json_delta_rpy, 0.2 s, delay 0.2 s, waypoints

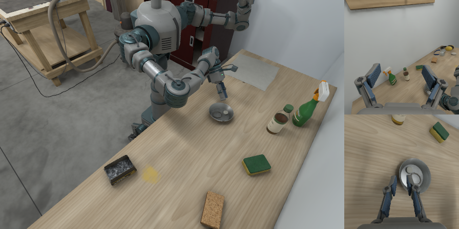R 475 -55 968, 63 -23 -74, 5 -94 34, 24. L 463 136 1370, 79 -61 -7, -60 -76 -24, 96. Base. Camera 655 -752 1632, -37 51 -77, 80 60 1

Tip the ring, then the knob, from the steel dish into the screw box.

{"right": {"position": {"x": 19.7, "y": -5.5, "z": -31.2}, "rotation": {"roll": 0.0, "pitch": 0.0, "yaw": 0.1}}, "left": {"position": {"x": 0.2, "y": 0.1, "z": 0.1}}, "base": {"forward": 0.0, "left": -0.1, "turn_left": 0.0}}
